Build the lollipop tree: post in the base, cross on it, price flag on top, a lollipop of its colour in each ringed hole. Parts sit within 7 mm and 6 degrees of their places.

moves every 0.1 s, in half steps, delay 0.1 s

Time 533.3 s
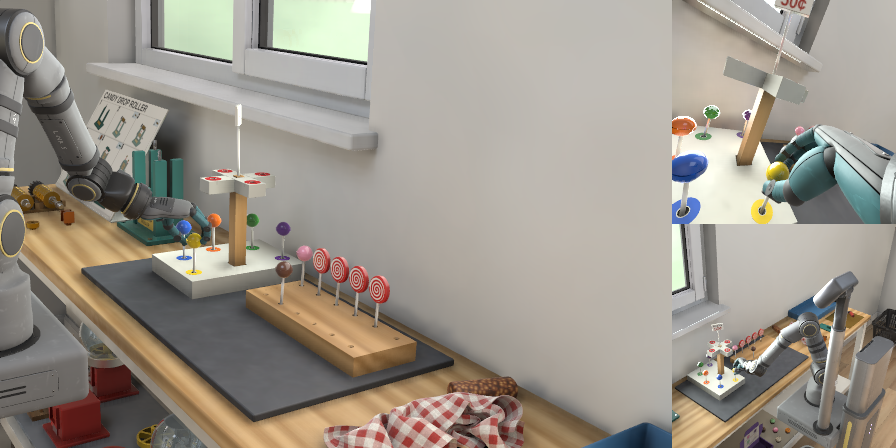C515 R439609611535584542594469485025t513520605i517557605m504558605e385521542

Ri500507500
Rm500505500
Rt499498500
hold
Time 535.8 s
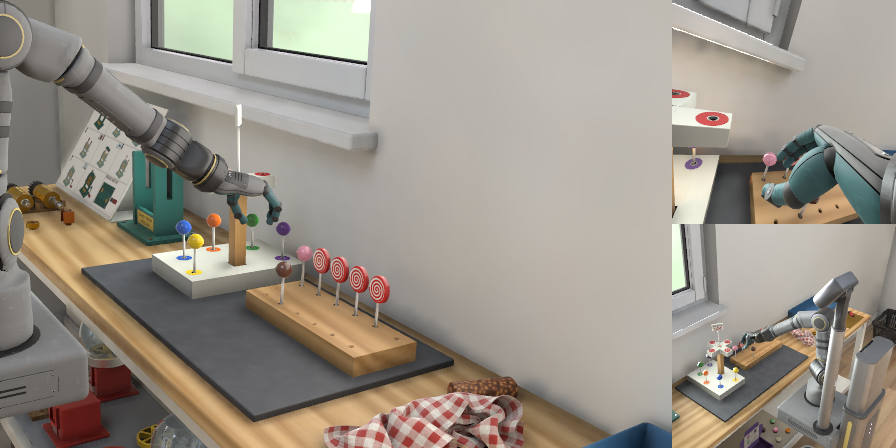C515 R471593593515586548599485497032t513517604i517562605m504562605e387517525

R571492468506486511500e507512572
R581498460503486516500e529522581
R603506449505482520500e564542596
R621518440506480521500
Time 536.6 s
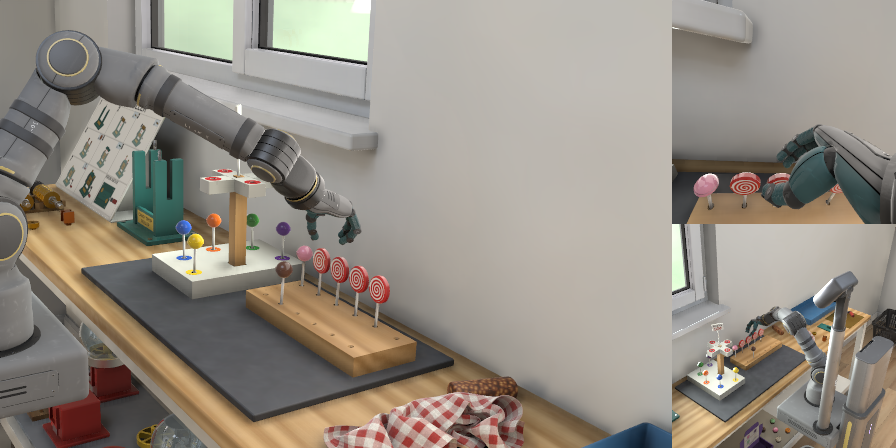C515 R502596578490584554599502515032t513517604i517562605m504562605e405530550

R528524484504496505500
hold
hold
R502500499500500500500
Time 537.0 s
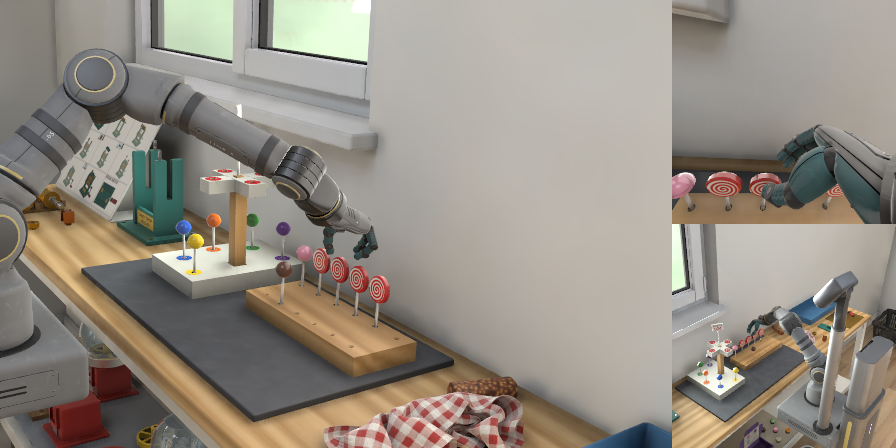C515 R507600575486582555598505518032t513517604i517562605m504562605e415536550

hold
hold
R497514503
R496526508
R493536511
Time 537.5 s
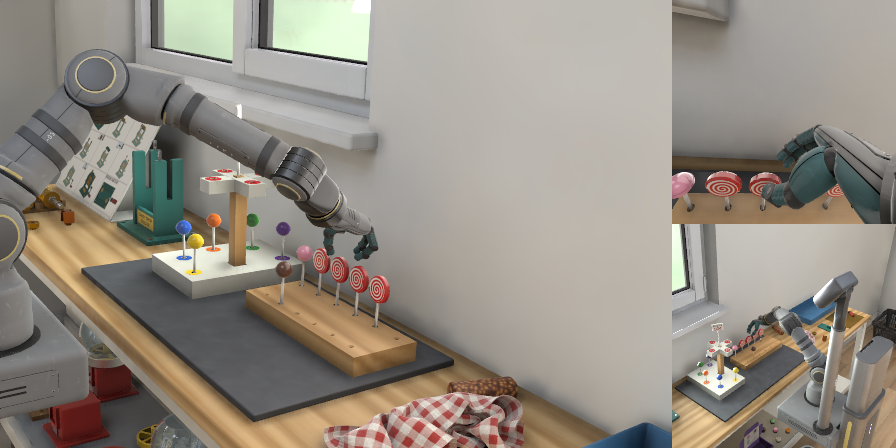C515 R506601576486583555598505518032t513517604i517562605m504562605e415536550

R494538513497498499500
R496536512
R495532510
R498522507500500500500
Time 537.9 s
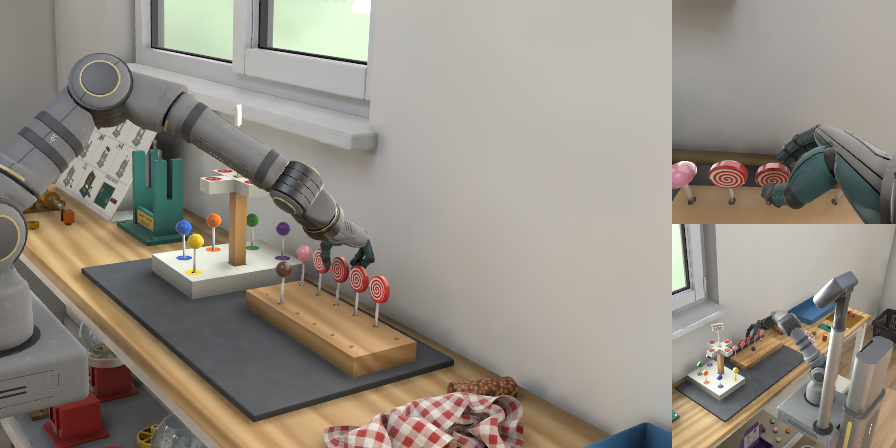C515 R506607578486583554598505519032t513517604i517562605m504562605e416537552

R499512503
hold
Rt500503500i500497500m500497500
Rt500505500i500494500m500495500
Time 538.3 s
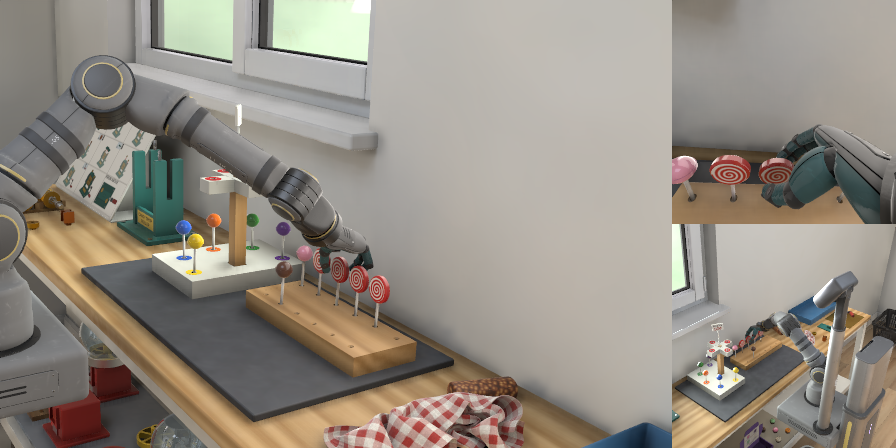C515 R505610578486583554598505519032t513517604i517562605m504562605e416538552

Rm500495500
Rt500504500i500494500m500495500
Rt500504500i500494500m500495500
Rt500504500i500494500m500495500
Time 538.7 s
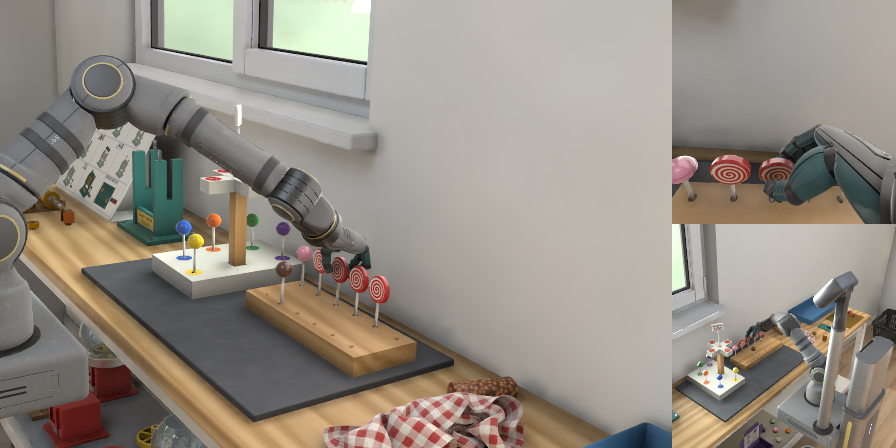C515 R505610578486583554598505519021t513522604i517555606m504556605e416538552

Rt500504500i500494500m500495500
Rt500504500i500494500m500495500
Rt500504500i500494500m500495500
Rt500505500i500494500m500494500
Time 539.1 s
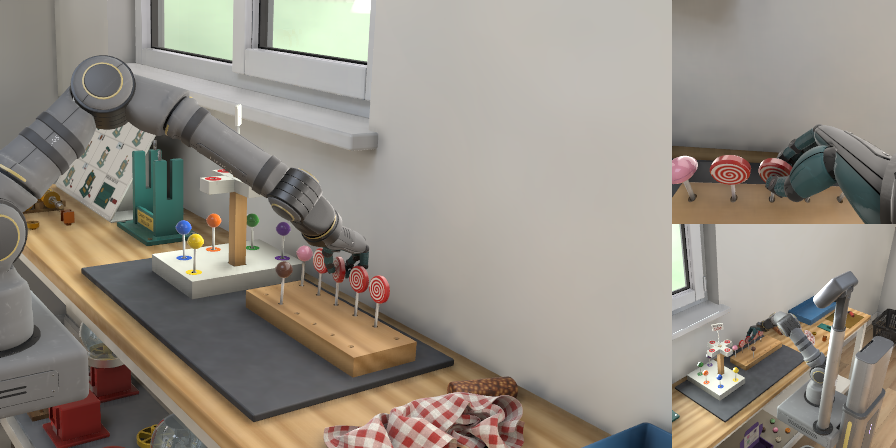C515 R505610578486583554598505519010t513526605i517548606m504550606e416538552

Rt500501499i500498499m500499499
Rt500503499i500497498
R500498500i500497498
R500480500i500499499e493496505
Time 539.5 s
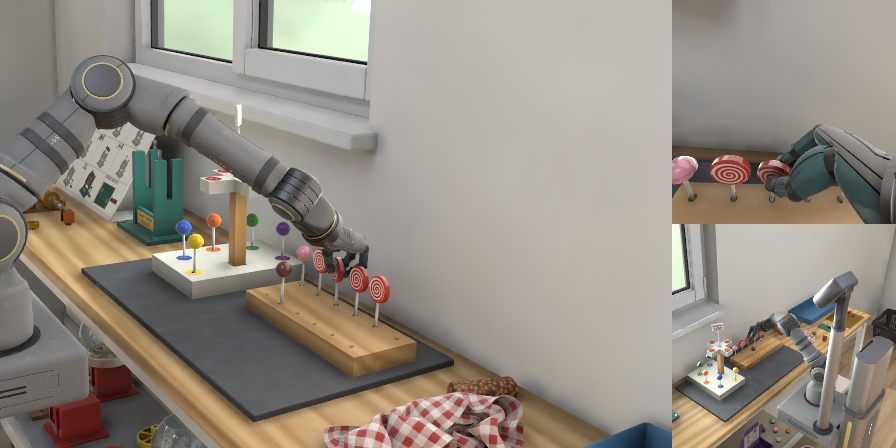C515 R505609578486583554598505519009t513525605i517544606m504548605e416538552

R503456501i500500499e487490500
R503430503e480482497
R501410508e476476492
R493390515e464470489
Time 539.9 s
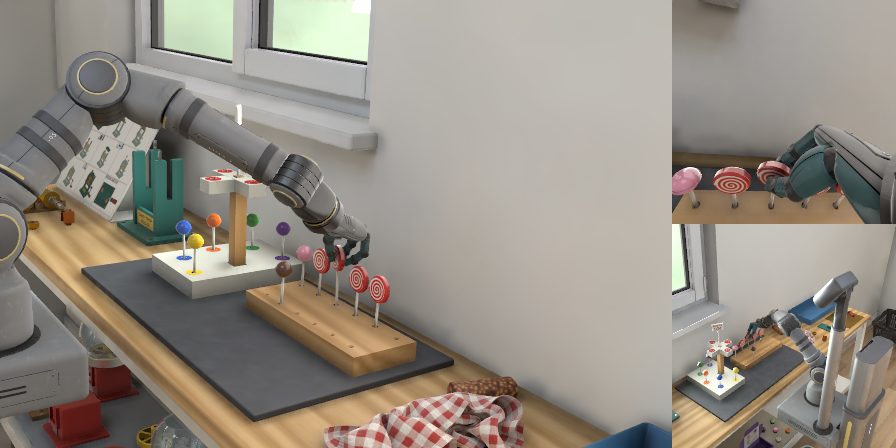C515 R505603579486583554598505519009t512525605i517544606m504548605e414537552

R482378528e456468490
R469374545500498500500e450466492
R456378562500494500500e449468493
R445392579503490501500e449472495
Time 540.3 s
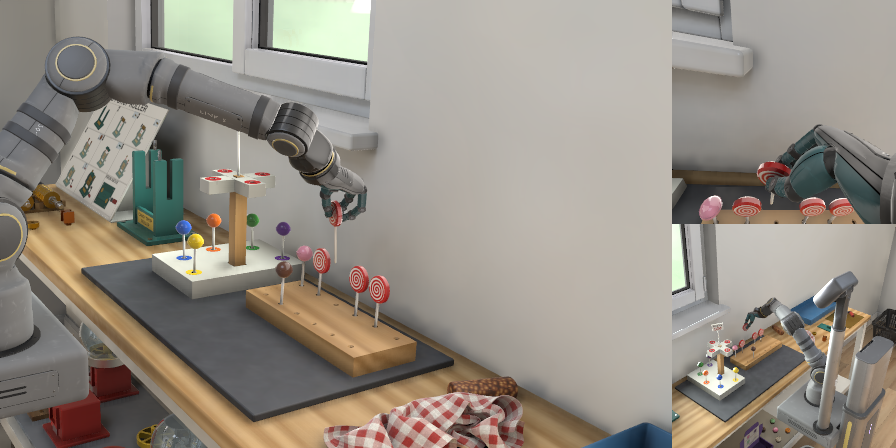C515 R503584584486583554598505519009t512525605i517544606m504548605e408532551

R437406590503486501500e453478498
R431418599503484501500e456484503
R427428605501482502500e460490506
R424438610501482502500e465496510
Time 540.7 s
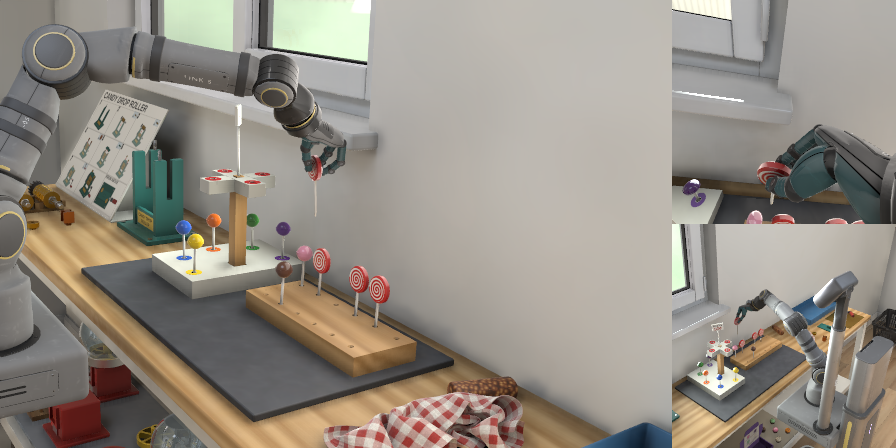C515 R492569598481583553596505526009t512525605i517544606m504548605e400528550

R424446614502482499500t502505499i500500499m500499500e471500515
R423452619502482499500e475506519
R423458619503482501500e480510526
R428468613503484501500
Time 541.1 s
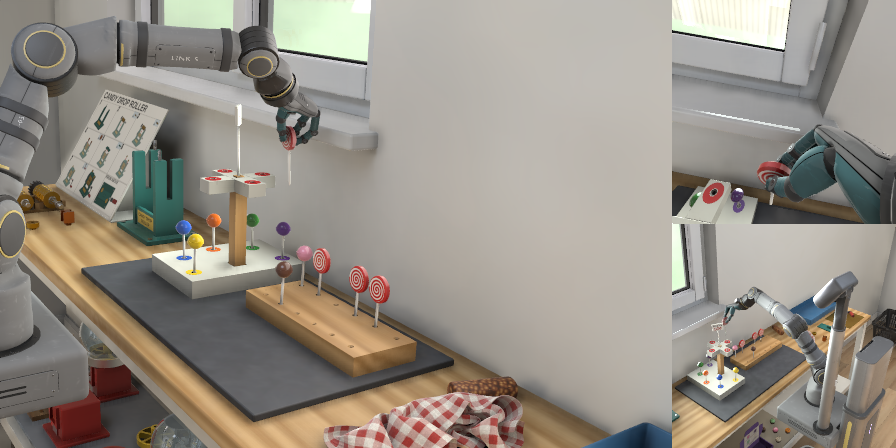C515 R480560616476582551593505536009t512525605i517544606m504548605e395528553

R436478601503488501500
R453494576500492500500
R469508549500494500500
R485510524
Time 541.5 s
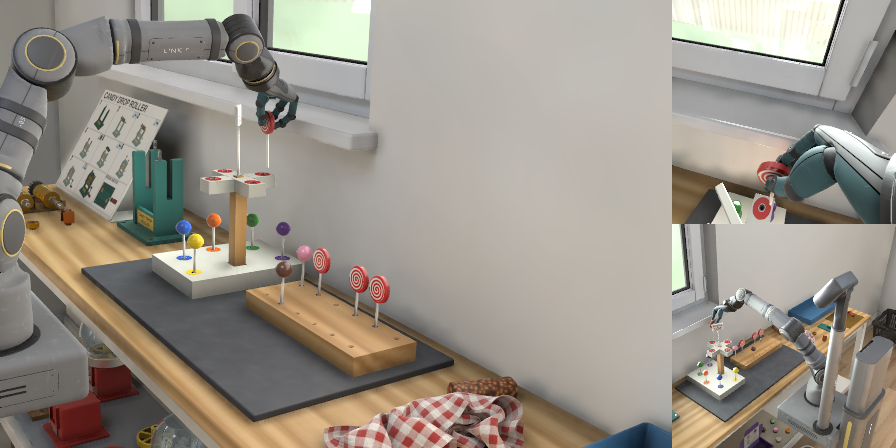C515 R470557632473582550591505542009t513525605i517544606m504548605e393530557

hold
R499502503
hold
hold
hold
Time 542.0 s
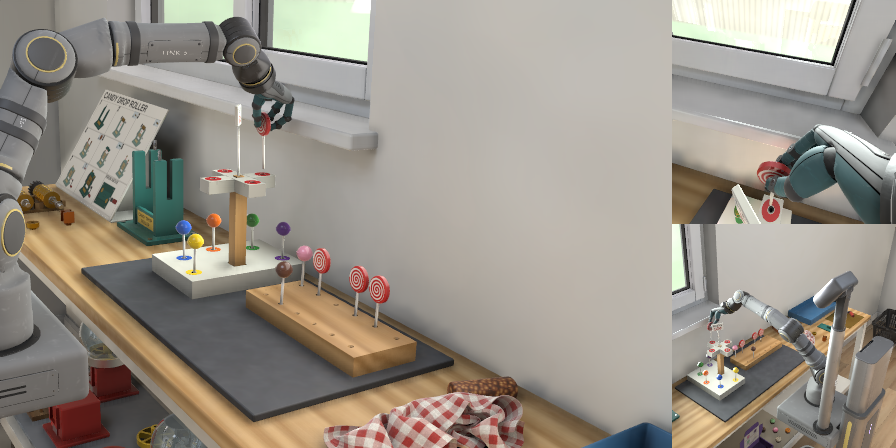C515 R469558634472582550590505543009t513525605i517544606m504548605e392530558

R500502500498500501500
R501506502494500500500
R501510502491500499500
R501510502491500499500
R500514500
